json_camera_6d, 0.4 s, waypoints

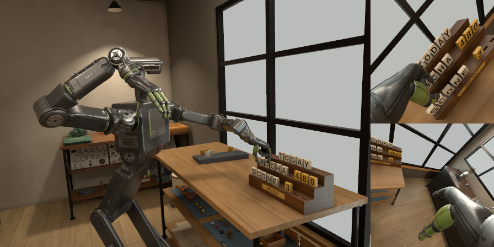R -112 -29 915, 6 99 15, 92 1 -39, 96, tips 15 -12 123, 21 106 124, 4 106 125, -13 107 122, -28 104 102. L 394 192 1362, 14 97 19, -99 15 -2, 19, tips 14 -23 125, 15 -71 125, 6 -43 74, -10 -41 66, -22 -39 60. Base. Camera 566, -6 -99 -15
{"right": {"position": [-0.112, -0.029, 0.915], "rotation": [0.389, -0.161, 0.907, 0.920, 0.008, -0.393], "gripper": 0.096, "thumb": [0.015, -0.012, 0.123], "index": [0.021, 0.106, 0.124], "middle": [0.004, 0.106, 0.125], "ring": [-0.013, 0.107, 0.122], "little": [-0.028, 0.104, 0.102]}, "left": {"position": [0.394, 0.192, 1.362], "rotation": [0.052, 0.181, -0.982, -0.988, 0.152, -0.025], "gripper": 0.019, "thumb": [0.014, -0.023, 0.125], "index": [0.015, -0.071, 0.125], "middle": [0.006, -0.043, 0.074], "ring": [-0.010, -0.041, 0.066], "little": [-0.022, -0.039, 0.060]}, "base": [0.000, 0.000, 0.000]}

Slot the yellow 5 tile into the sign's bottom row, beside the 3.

{"right": {"position": [-0.112, -0.030, 0.915], "rotation": [0.389, -0.159, 0.907, 0.920, 0.008, -0.393], "gripper": 0.096, "thumb": [0.015, -0.012, 0.123], "index": [0.021, 0.106, 0.124], "middle": [0.004, 0.106, 0.125], "ring": [-0.013, 0.107, 0.122], "little": [-0.028, 0.104, 0.102]}, "left": {"position": [0.348, 0.169, 1.495], "rotation": [-0.215, 0.230, -0.949, -0.966, 0.090, 0.241], "gripper": 0.019, "thumb": [0.015, -0.023, 0.125], "index": [0.015, -0.071, 0.125], "middle": [0.006, -0.044, 0.074], "ring": [-0.010, -0.041, 0.067], "little": [-0.021, -0.039, 0.060]}, "base": [0.000, 0.000, 0.000]}
